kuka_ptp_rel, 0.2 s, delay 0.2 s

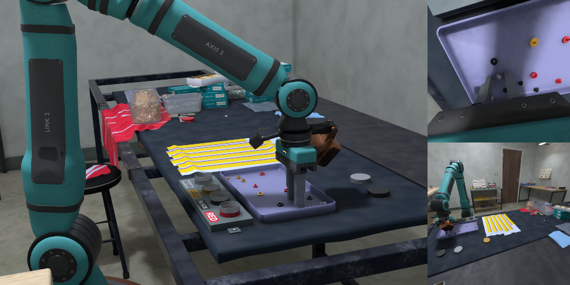R joints 20 -1 125 0 56 -16, 544 -179 19, 0 0 -100, 8 100 0, 26. Camera -7 -1170 464, 33 90 -27, 93 -36 -5

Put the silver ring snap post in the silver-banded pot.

PTP_REL {A1 0.03, A2 -0.02, A3 0.05, A4 0.01, A5 0.03, A6 -0.03}
GRIP(0.3)
